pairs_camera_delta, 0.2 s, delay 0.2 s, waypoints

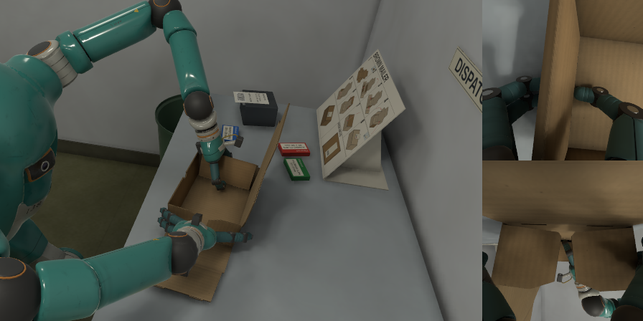R -82 147 980, 13 -6 99, -97 -21 11, 126, tips 0 -102 126, 12 101 129, -12 100 130. L -43 58 1164, 26 82 51, -16 55 -82, 26, tips 0 22 129, 12 -21 130, -12 -21 131. Base. Camera 1537, 12 -81 -58

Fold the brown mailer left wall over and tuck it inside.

R: position x=+3 y=-4 z=+6 rotation rx=-0.1 ry=+0.2 rz=+0.3 thumb thumb_x=+0 thumb_y=+1 thumb_z=+0 index index_x=+0 index_y=+1 index_z=-1 middle middle_x=+0 middle_y=+2 middle_z=-2 | L: position x=+0 y=+0 z=-1 rotation rx=-0.1 ry=+0.0 rz=+0.0 grip=-14 thumb thumb_x=+0 thumb_y=+0 thumb_z=+0 index index_x=+0 index_y=+0 index_z=+0 middle middle_x=+0 middle_y=+4 middle_z=-2 | base forward=+0 left=+0 turn_left=+0.0
